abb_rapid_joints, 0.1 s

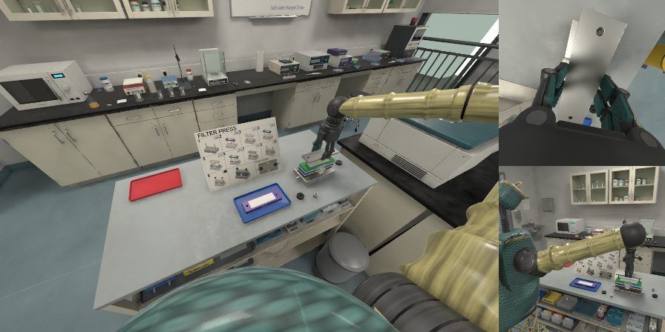R joints 143 63 22 104 -73 -68 -76, 671 -525 157, 0 0 -100, -98 -19 0, 56. Torso joints 684. Base. Head -14 44. Camera 130 -22 686, 70 -17 -70, -24 -97 0
MoveAbsJ [142.5,63.1,22.4,104.2,-72.6,-68.0,-76.2], vmax, fine, tool0;
g_MoveTo 55.7;
Set_torso [684.1];
Set_base [0.0,0.0,0.0];
Set_head [-13.8,44.0];

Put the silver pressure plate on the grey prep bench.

MoveAbsJ [139.6,59.5,25.4,100.0,-69.5,-68.8,-77.7], vmax, fine, tool0;
g_MoveTo 46.0;
Set_torso [685.0];
